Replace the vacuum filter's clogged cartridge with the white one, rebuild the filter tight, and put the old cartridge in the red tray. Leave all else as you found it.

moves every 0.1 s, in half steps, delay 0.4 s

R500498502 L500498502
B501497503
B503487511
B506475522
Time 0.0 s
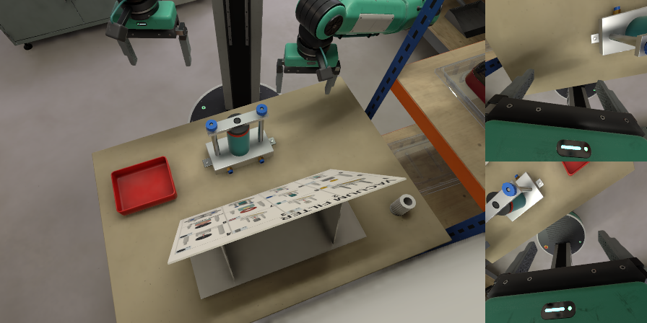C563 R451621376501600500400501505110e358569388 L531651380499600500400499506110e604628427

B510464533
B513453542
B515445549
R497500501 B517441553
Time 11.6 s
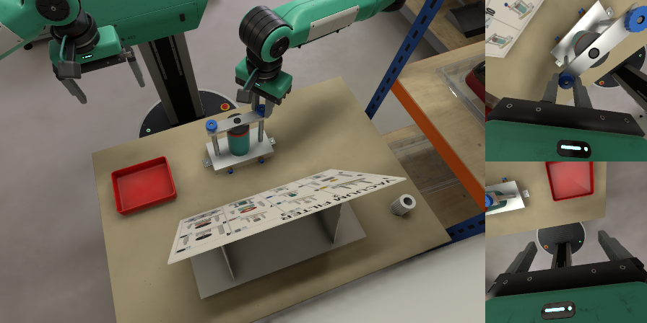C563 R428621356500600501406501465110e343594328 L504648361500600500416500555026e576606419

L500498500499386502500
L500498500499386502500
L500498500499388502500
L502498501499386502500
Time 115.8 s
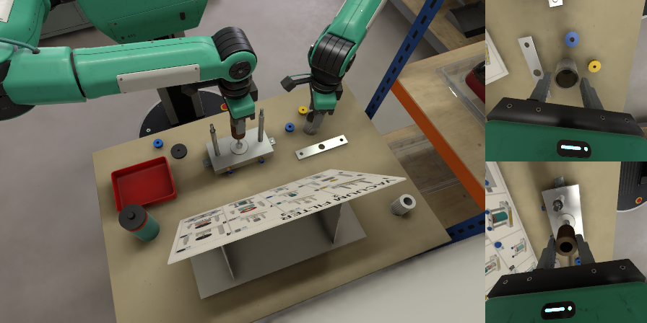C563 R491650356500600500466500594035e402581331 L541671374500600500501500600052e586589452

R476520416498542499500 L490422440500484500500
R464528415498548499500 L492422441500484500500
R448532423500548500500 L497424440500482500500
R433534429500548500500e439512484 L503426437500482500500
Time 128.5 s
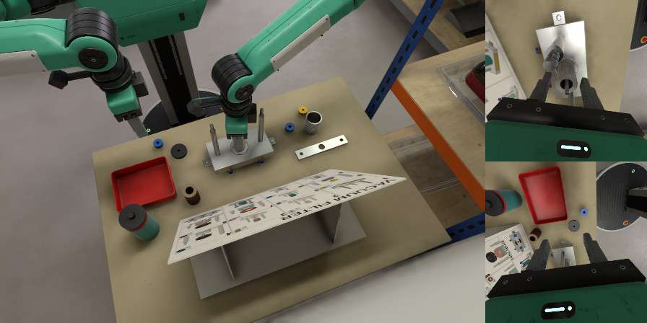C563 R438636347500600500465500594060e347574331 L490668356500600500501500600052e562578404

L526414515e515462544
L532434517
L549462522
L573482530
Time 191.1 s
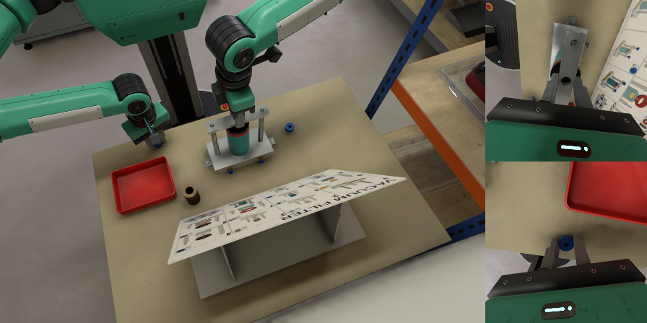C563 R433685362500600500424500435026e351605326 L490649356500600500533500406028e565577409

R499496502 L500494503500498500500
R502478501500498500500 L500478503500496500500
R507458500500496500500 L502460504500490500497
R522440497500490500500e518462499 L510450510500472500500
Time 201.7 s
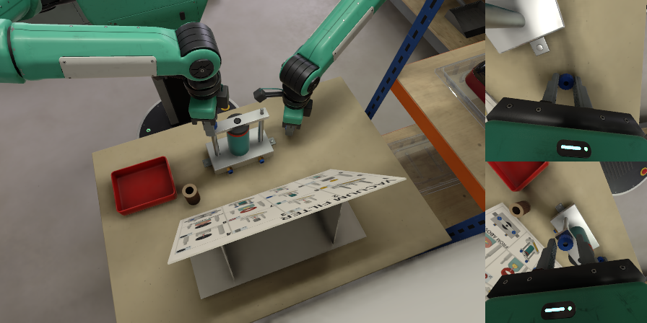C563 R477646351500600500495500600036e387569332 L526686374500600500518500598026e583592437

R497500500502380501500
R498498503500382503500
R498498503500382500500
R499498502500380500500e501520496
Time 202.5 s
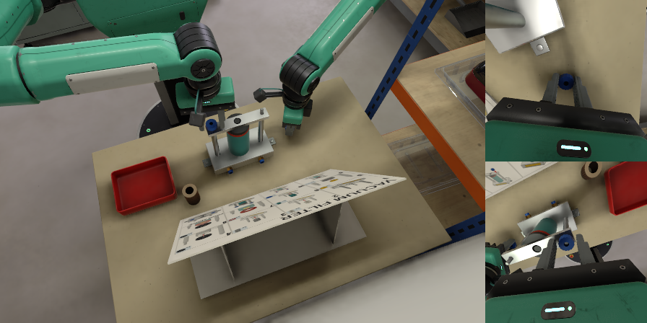C563 R477646351500600500403500475036e386580328 L526686374500600500518500598026e583591437

R499498502500508500500
R499498502500550500500
R499498502500594500500e502484504
R499498502498618499500
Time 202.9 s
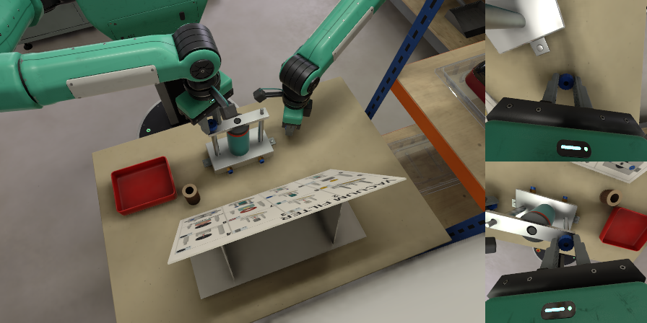C563 R477646351500600500430500428026e386583327 L526686374500600500518500598026e583592437

R499498502498620499500
R499498502498618499500e501478506
R499498502498620499500
R499498502498620499500
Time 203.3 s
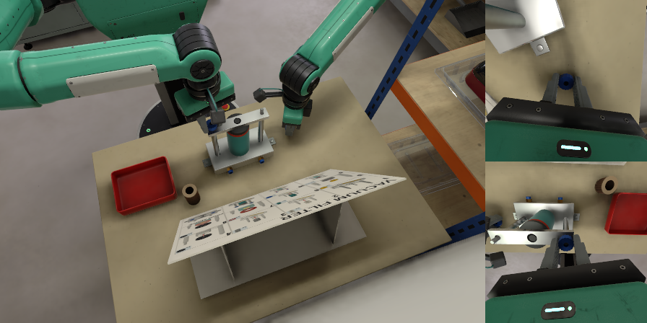C563 R477646351500600500410500457025e386581328 L526686374500600500518500598026e583592437

R499498502500622497500e501474508
R499498502500620497500
R499498502498620499500
R499498502498620499500e504470511
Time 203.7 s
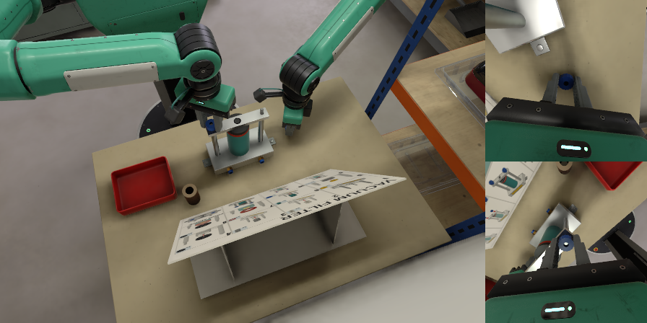C563 R477646351500600500410499543025e387576329 L526686374500600500518500598026e583592437

R499498502498620499500
R499498502498620499500
R499498502497620500500
R499498502497620500500e510462520
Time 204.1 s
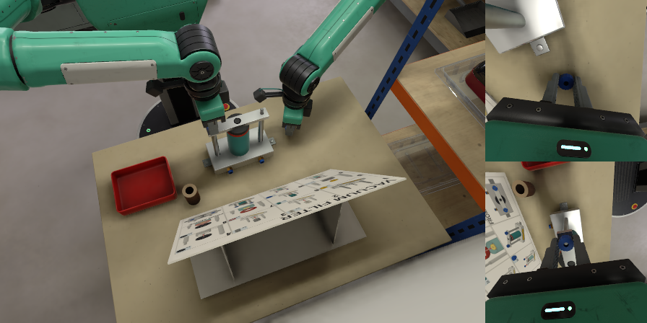C563 R477646351500600501477499597025e387571331 L526686374500600500518500598026e583592437

R499498502497620500500
R499498502497622500500
R499498502498620499500
R499496502498618499500e517458528
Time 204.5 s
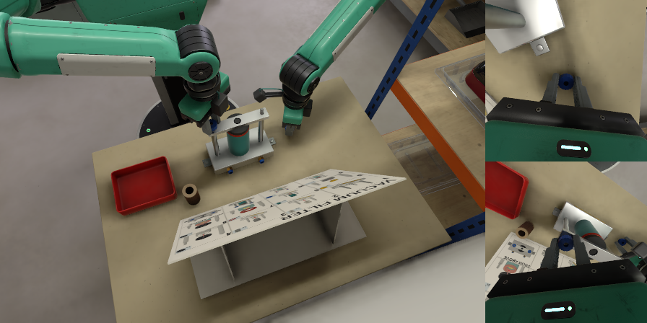C563 R477646351500600501561499579025e388564334 L526686374500600500518500598026e583591437

R499496502498620499500
R499496502500618500500
R499496502500610500500
R499496502498570499500
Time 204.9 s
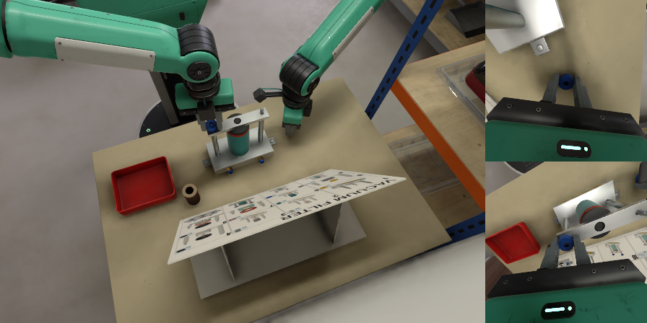C563 R477646351500600501600500502025e390556338 L526686374500600500518500598026e583592437

R499496502498526499500
hold
hold
R499496502500500500510
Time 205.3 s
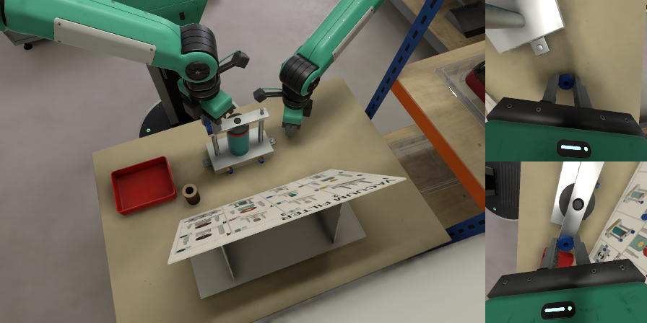C563 R476646351500600500566500425025e394547345 L526686374500600500518500598026e583592437

hold
hold
hold
R496498499498490499500
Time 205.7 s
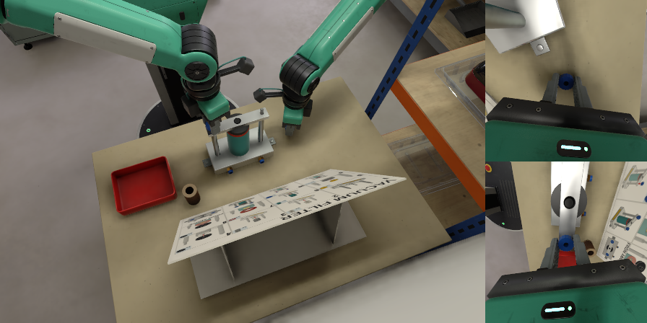C563 R476646351500600500557500418025e395545346 L526686374500600500518500598026e583592437

R496498502498450499500
R496500502500406500500
R497500500500384500500
R497500500500382500500e489542472
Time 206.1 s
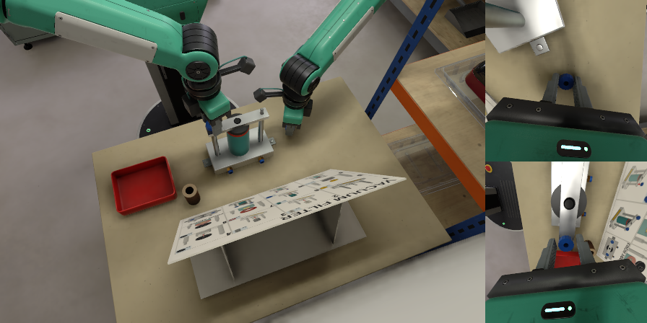C563 R477646351500600501557501418035e395545346 L526686374500600500518500598026e583591437

R498498503499380502500
R498498503499380502500
R499500502500380500500
R497500500500380500500
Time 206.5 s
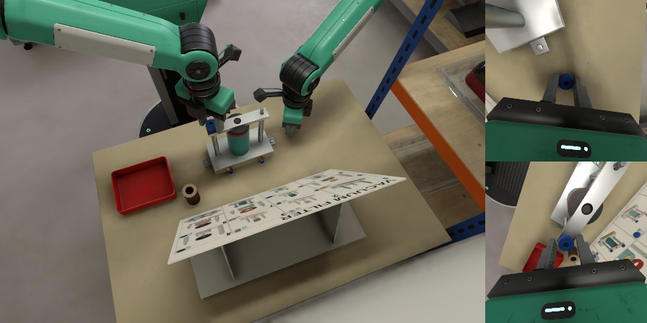C563 R477646351500600500593500462035e391552341 L526686374500600500518500598026e583591436

R497498500500380500500
R497498500500382500500e496534485
R498500503500382500500
R498500503500380500500
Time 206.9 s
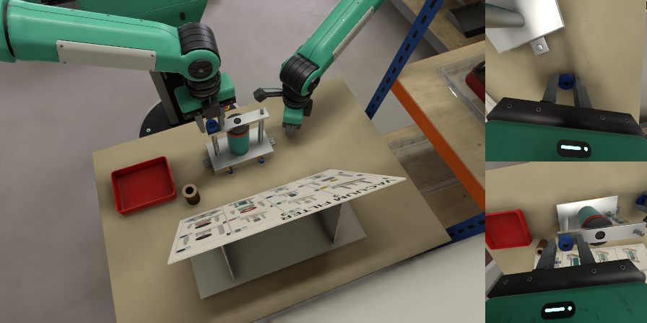C563 R477646351500600500588500548035e389560336 L526686374500600500518500598026e583592437

R497498500500380500500
R497498500499382502500e500528490
R497500500499380502500
R498498503502380501500
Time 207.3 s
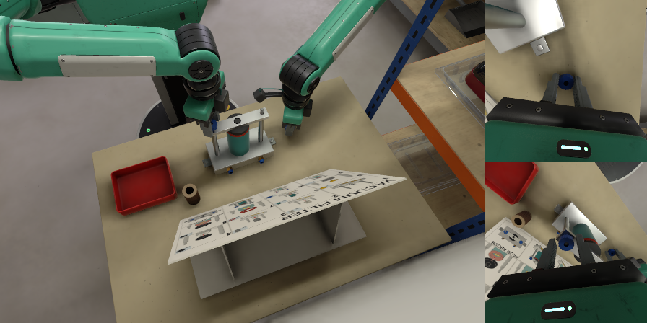C563 R477646351500600500518500598035e388567332 L526686374500600500518500598026e583592437

R498498503502380501500e499526492
R497500500500380500500
R497500500500380500500
R497498500500380500500
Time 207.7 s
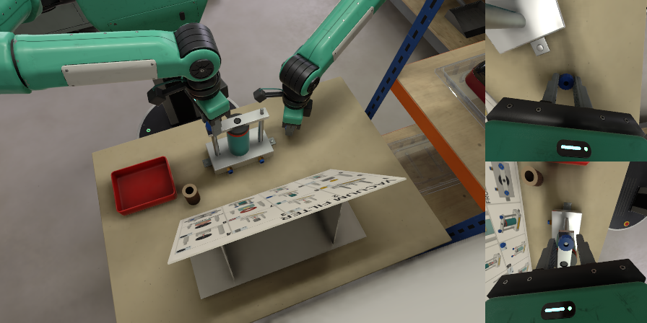C563 R477646351500600500434500575035e387574330 L526686374500600500518500598026e583592437

R499498502500382500500e502518497
R498498503499388502464
R498498503499430502500
R496498502500472500500
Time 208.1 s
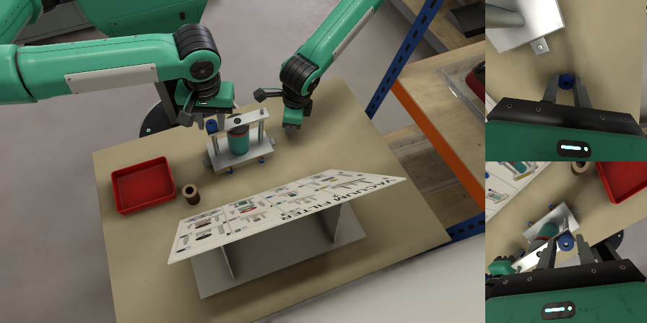C563 R477646351500600500400500496035e386580328 L526686374500600500518500598026e583591437

R499500502
R499500502500508500500
R499500502501550498500
R499500502501596498500
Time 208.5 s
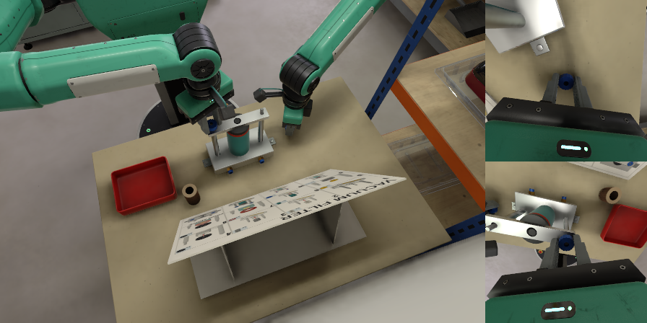C563 R476646351500600500429500430025e386582327 L526686374500600500518500598026e583592437

R499500502501616498500e499480504
R499500502500620497500
R499500502498620499500
R499500502498618499500
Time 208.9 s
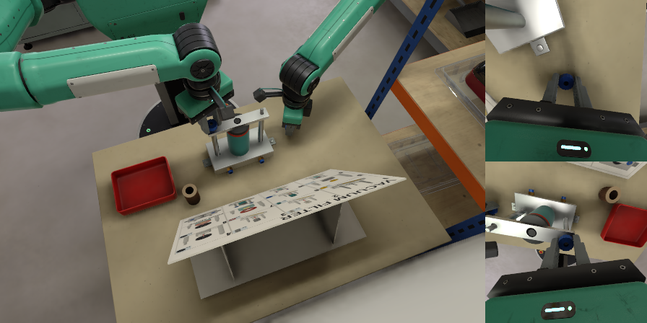C563 R476646351500600500420500440025e386582327 L526686374500600500518500598026e583592437

R499500502498622499500e502476507
R499500502498622499500
R497500500498620499500
R497498500497618498500e504472511
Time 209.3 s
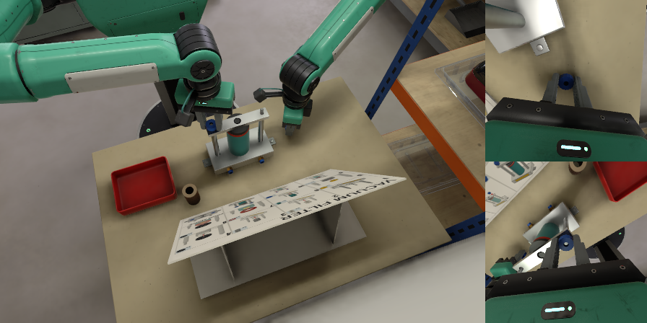C563 R477646351500600500402500522025e387578329 L526686374500600500518500598026e583592437

R497498500497620498500
R499498502498622499500
R499498502498620499500e508470513
R498498503498620499500
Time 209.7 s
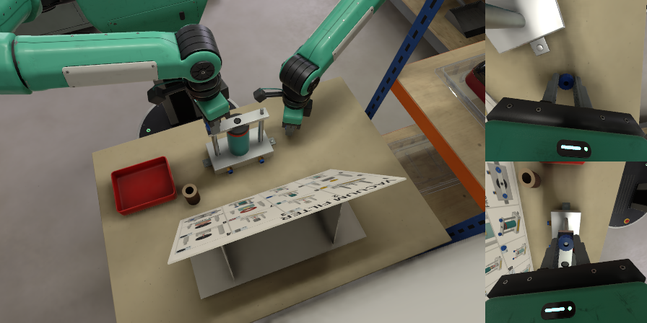C563 R477646351500600501456499590025e387573330 L526686374500600500518500598026e583592437

R498498503498620499500e508462519
R498498503498620499500
R498498503498620499500
R498498503498622499500
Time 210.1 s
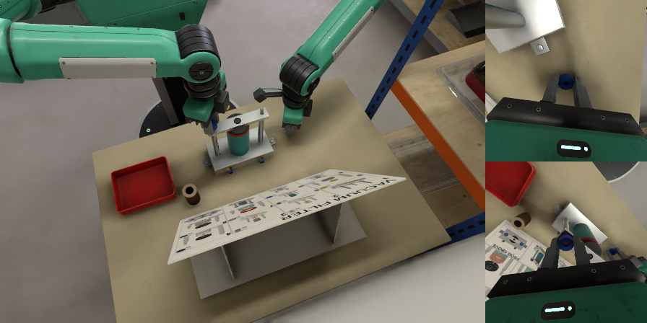C563 R477646351500600501542499591025e388566333 L526686374500600500518500598026e583592437

R498498503500620500500e516462525
R498498503500620500500
R499498502500620500500
R499498502500612500500
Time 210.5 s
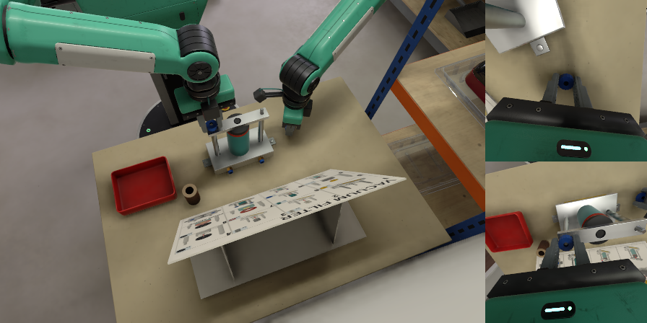C563 R477646351500600501597499524025e390558337 L526686374500600500518500598026e583592437

R499498502498570499500
R499496502500526500500
hold
hold
